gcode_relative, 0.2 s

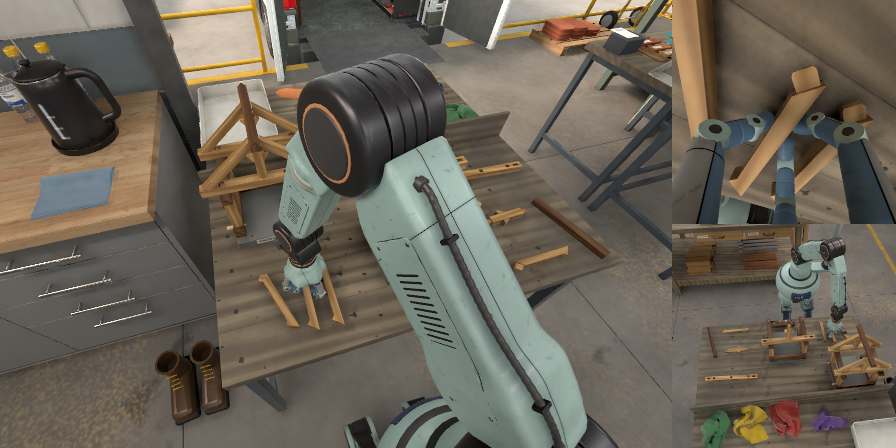R 398 153 795, 0 0 -100, -1 -100 0, 18, tips 0 -19 146, 12 10 144, -13 9 144. Base. Head -17 53. Camera 43 188 1526, 58 -18 -80, -30 -96 0

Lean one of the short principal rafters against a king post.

G91 G1 X0.0 Y-0.1 Z4.3 A0.0 B0.0 C0.0 S0.0
M100 (thumb) 0.0 1.4 -0.8
M100 (index) 0.6 -1.2 0.8
M100 (middle) 0.1 -0.7 0.9
